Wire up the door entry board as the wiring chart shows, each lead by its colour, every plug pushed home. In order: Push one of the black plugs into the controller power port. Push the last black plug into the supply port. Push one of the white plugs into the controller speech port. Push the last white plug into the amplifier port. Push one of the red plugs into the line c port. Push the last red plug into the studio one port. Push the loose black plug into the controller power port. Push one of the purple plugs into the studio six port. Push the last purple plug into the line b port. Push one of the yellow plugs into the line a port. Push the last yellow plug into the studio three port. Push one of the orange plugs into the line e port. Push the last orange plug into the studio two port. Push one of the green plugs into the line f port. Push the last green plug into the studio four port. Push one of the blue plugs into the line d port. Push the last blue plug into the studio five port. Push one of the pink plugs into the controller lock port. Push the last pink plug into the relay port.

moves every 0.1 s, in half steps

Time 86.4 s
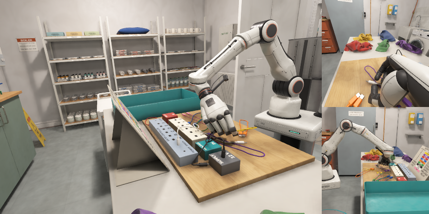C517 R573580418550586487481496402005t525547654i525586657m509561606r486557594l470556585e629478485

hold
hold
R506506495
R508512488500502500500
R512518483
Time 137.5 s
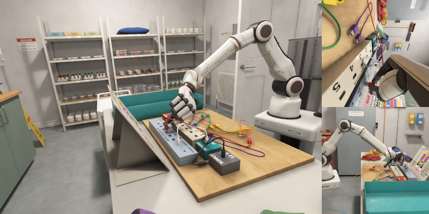C517 R506569428424557468535495406001t522550677i523581679m509564588r486561579l469559572e628477492

R504504501
R502506501
R502508501
R502508501
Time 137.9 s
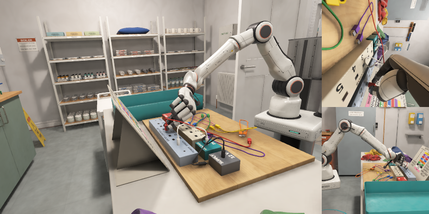C517 R506570428424557468535495406001t522550677i523581679m509564588r486561579l469559572e627477492

Ri502490496
Rt502511497i502488496
Rt502513496i502486495
Rt502515495i502485494
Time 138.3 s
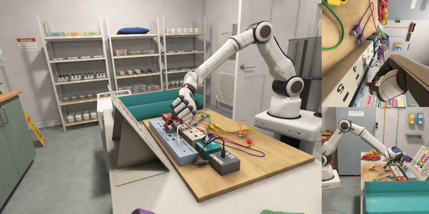C517 R506571428424557468535495406001t521550677i523580678m509564588r486561579l469559572e627478492

R502504501t503520493i503480492m500499501r500500501l500500501
R500510500499500498500t505532487i506469486m500499502
R499514502497500497500t505536485i507464483m500500501
R499520502t506536485l501500500
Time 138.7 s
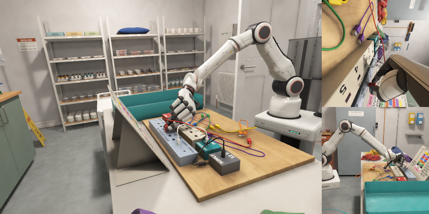C517 R506572428424557467535493407000t521552676i523580678m509564590r486561580l468559572e626478492

R499522502r499500499
R500526500501500498500i507463482m500500499
R499528502
R499522502t506536485i507464483r500501499
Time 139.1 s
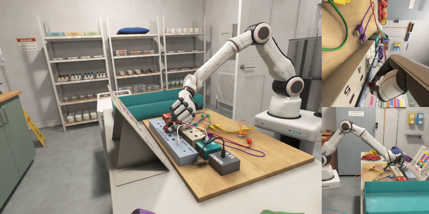C517 R506573428424556467535492407000t520552676i523580678m509564589r485561580l469559572e625479492

R500520500
R500508500
R502498501
R502496501
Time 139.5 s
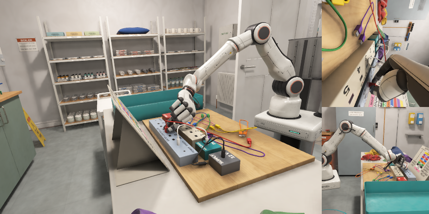C517 R506573428425557467535492407000t520552676i523580678m509564589r486561579l469559572e626479492

hold
hold
Rt502519494i503481493
Rt499500500i500499500
Rt500499500i500501500
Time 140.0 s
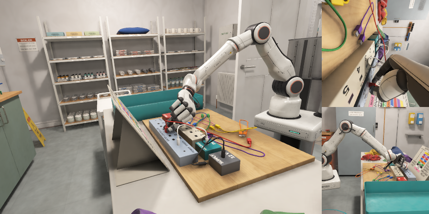C517 R506573428425557467535493407001t519550676i522581679m509564589r486561579l469559572e626479492

Rt500499500i500501500
Rt501499499i500502499
Rt501498499i500502499
Rt500497500i499503500
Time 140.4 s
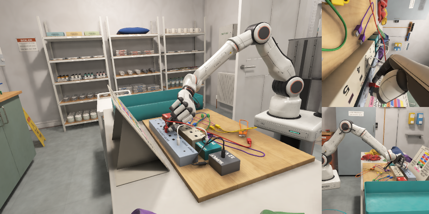C517 R506573428425557468535493407004t520548676i523584678m509564589r486561579l469559572e626479492

Rt500498500
R507492504m500500503r500500504l500499502
R519482508t501500501i500501500m500498510r500499506l501497508
R533470514m500499507r500497510l501498505
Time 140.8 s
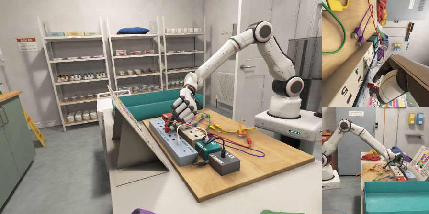C517 R509571429425557468535493407006t520547676i522586678m510562596r486560585l469557577e628477493

R542460519m499499510r500498506l502497505
R541462517m499500508l501498504
R533472514r500500503
R520484508m500500503l500500503
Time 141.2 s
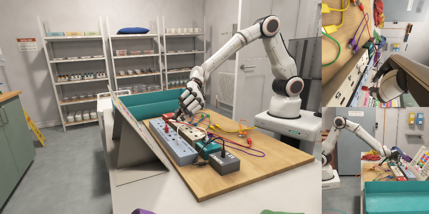C517 R517564433425557468535493406006t521547677i522586678m509562604r486558591l470555582e637471495

Rr500500503
Rr500499502l501501502
R501498502
Rr500499501
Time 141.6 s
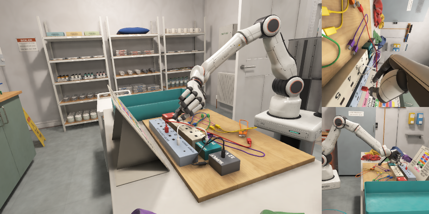C517 R517563433425557468535493407006t521547677i522586678m509562605r486558593l470555584e638471495

R504498499505498504500
R509502497514492509500
R514502494523488513500
R517502491532484520500
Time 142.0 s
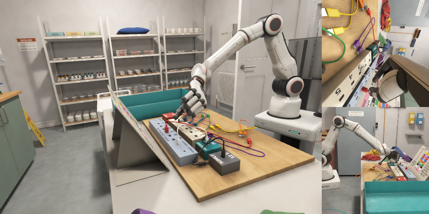C517 R519564432422555470541508409006t521547677i522586678m509562605r486557594l470555584e640470495

R519500491540478525500
R521498494546476529500
R518498495545476531500
R518496495543474532500
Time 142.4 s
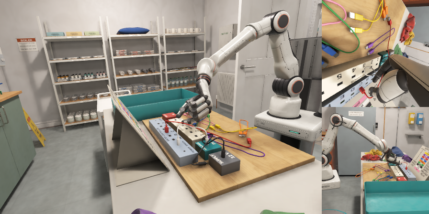C517 R522564431417547472550542424006t521547677i522586678m509562605r486557594l470555584e646467492

R516494496543474532500
R516496496544472532500
R516498495544472532500
R518498495543472532500
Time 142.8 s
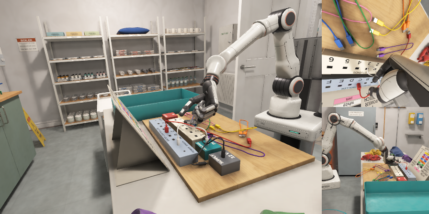C517 R525563429412533466546579460006t521547677i522586678m509562605r486557594l470555584e652465491

R518498495541470531500
R516500496543470532500
R514500496541470531500
R514500494538468533500
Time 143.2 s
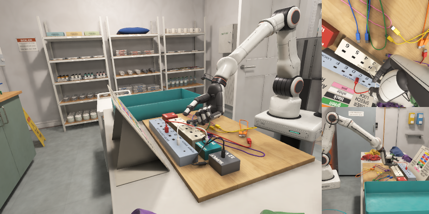C517 R528563428414525455531595493006t521547677i522586678m509562605r486557594l470555584e657464491

R514498496538466533500
R514496496536466532500
R512498495536466534500
R512498495535466536500
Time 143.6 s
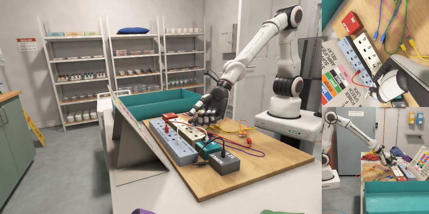C517 R532562425425518437499596529006t521547677i522586678m509562605r486557594l470555584e660463491

R512496495533464535500
R511496497531464535500
R509496497529462534500
R510496495526462533500
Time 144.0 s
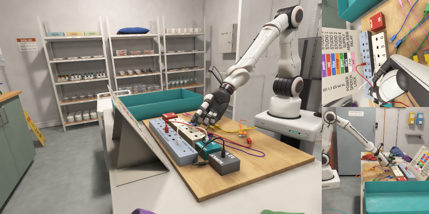C517 R535561422441517421463581545006t521547677i522586678m509562605r486557594l470555584e661463492

R511494493523462534500
R513494491521460534500
R515496492519460533500
R516494488519458533500
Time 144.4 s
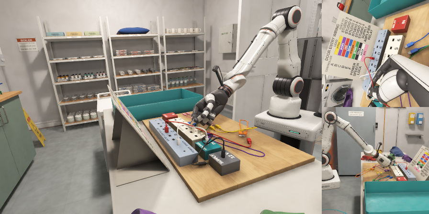C517 R539561419464519409431560540006t521547677i522586678m509562605r486557594l470555584e660463492

R519494487517456532500
R519494487513456531500
R520496489512454531500
R520496489510452530500
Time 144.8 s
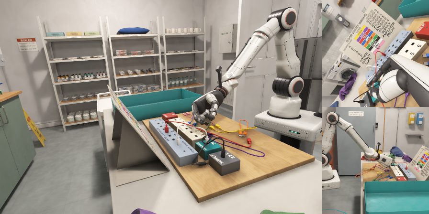C517 R544560416492525403409537517006t521547677i522586678m509562605r486557594l470555584e654465493

R520496489508452530500
R520494489508452530500
R522494490505452531500
R522494490503450530500
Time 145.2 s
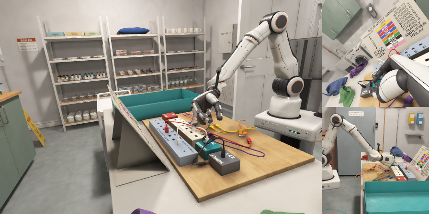C517 R550560413517531407402518488006t521547677i522586678m509562605r486557594l470555584e645468494

R521496492503450530500
R521496494502452528500
R521494492500450527500
R523494492499450529500
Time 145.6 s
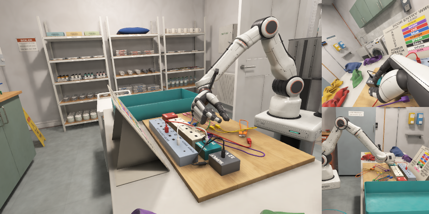C517 R557559412546542422415495448006t521547677i522586678m509562605r486557594l470555584e634473493

R523496492499450529500
R523496492499450529500
R523496492500450527500
R523494492498450527500
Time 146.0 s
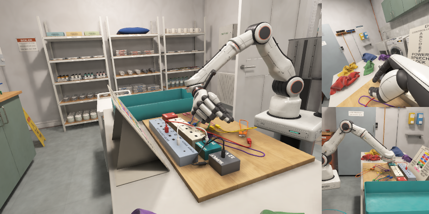C517 R563560411561555443444480420006t521547677i522586678m509562605r486557594l470555584e626479491

R524496491498450527500
R524496491498450527500
R524496491499450525500
R524496491497450524500
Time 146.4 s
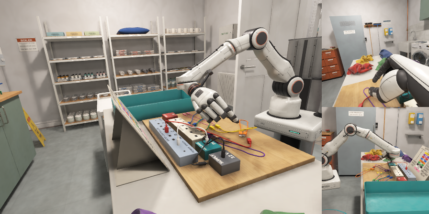C517 R568560411566566465478472406006t521547677i522586678m509562605r486557594l470555584e619485486

R524496491497450524500
R524498491499450525500
R526498491499448523500
R528500492500448521500
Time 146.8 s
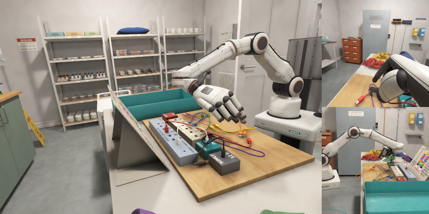C517 R574561410560580492526472408006t521547677i522586678m509562605r486557594l470555584e616491479

R528500492500448521500
R530500490502446520500
R530502492504446520500
R528502492505446518500
